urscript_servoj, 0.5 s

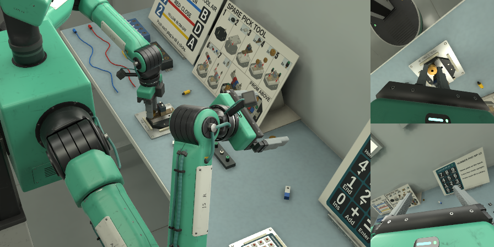R joints 11 65 45 138 80 -87 -135, 435 -425 1359, 90 18 -40, 4 -94 -34, 110. L joints 81 52 -104 126 -108 76 -148, 432 209 935, 0 0 -100, 71 71 0, 23. Torso joints 726. Base. Camera -122 -1189 2125, 33 69 -64, 89 -45 -2
servoj([0.1963, 1.1332, 0.7808, 2.4032, 1.4020, -1.5248, -2.3582]) # right
rq_move(0) # right
servoj([1.4069, 0.9069, -1.8163, 2.1945, -1.8822, 1.3298, -2.5881]) # left
rq_move(201) # left
set_torso([0.726])
set_base([0.000, 0.000, 0.0000])

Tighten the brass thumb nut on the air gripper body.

servoj([1.4008, 0.9082, -1.7991, 2.1964, -1.8756, 1.3433, -2.4708]) # left
rq_move(166) # left
set_base([0.000, 0.000, 0.0001])
